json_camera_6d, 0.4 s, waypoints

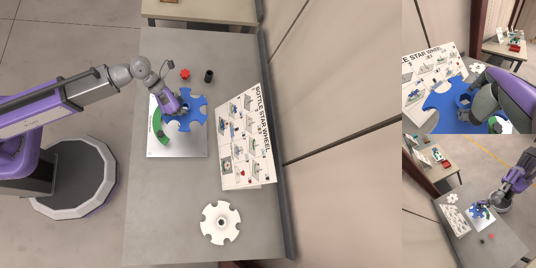R -64 -102 881, 46 12 88, 30 91 -28, 21, tips 15 14 123, 15 66 123, 7 33 70, -8 28 65, -17 31 57. Base. Camera 1054, 12 -32 -94
{"arm": {"position": [-0.064, -0.102, 0.881], "rotation": [0.838, -0.393, -0.378, 0.300, 0.911, -0.283], "gripper": 0.021, "thumb": [0.015, 0.014, 0.123], "index": [0.015, 0.066, 0.123], "middle": [0.007, 0.033, 0.070], "ring": [-0.008, 0.028, 0.065], "little": [-0.017, 0.031, 0.057]}, "base": [0.000, 0.000, 0.000]}

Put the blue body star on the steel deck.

{"arm": {"position": [-0.064, -0.112, 0.914], "rotation": [0.841, -0.383, -0.381, 0.286, 0.914, -0.288], "gripper": 0.005, "thumb": [0.017, 0.040, 0.116], "index": [0.019, 0.042, 0.116], "middle": [0.007, 0.033, 0.070], "ring": [-0.008, 0.028, 0.063], "little": [-0.017, 0.031, 0.057]}, "base": [0.000, 0.000, 0.000]}
